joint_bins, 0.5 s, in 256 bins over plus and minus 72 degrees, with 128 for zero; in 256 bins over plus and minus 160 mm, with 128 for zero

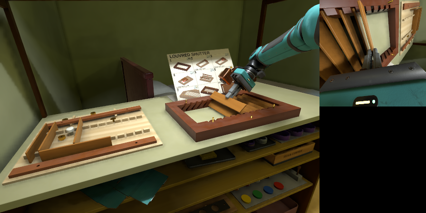R joints 14 9 98 39 97 -33, 682 -15 81, -18 69 -71, -18 68 71, 5. Base. Camera -43 322 346, 93 -2 -37, -4 -100 -7

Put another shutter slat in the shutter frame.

127 127 130 128 126 128 0 128 128 128
